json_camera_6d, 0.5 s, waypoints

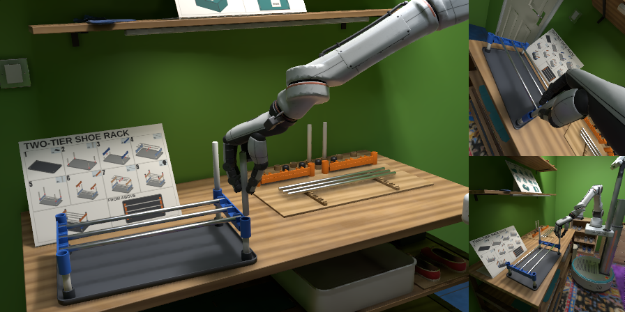R 25 67 1147, -1 92 39, -81 -24 54, 5, tips 22 51 176, 33 79 178, 9 77 178, -14 61 79, -31 59 72. Base. Camera 602, -4 -96 -29
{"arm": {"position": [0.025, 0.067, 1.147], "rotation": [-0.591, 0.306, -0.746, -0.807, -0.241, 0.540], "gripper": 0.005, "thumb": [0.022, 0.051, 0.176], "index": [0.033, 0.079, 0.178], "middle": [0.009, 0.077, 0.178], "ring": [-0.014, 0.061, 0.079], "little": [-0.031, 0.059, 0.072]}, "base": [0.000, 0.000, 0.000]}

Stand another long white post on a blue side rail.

{"arm": {"position": [0.025, 0.082, 1.152], "rotation": [-0.593, 0.276, -0.757, -0.804, -0.244, 0.542], "gripper": 0.000, "thumb": [0.022, 0.061, 0.174], "index": [0.033, 0.075, 0.177], "middle": [0.008, 0.071, 0.175], "ring": [-0.014, 0.062, 0.079], "little": [-0.030, 0.059, 0.072]}, "base": [0.000, 0.000, 0.000]}
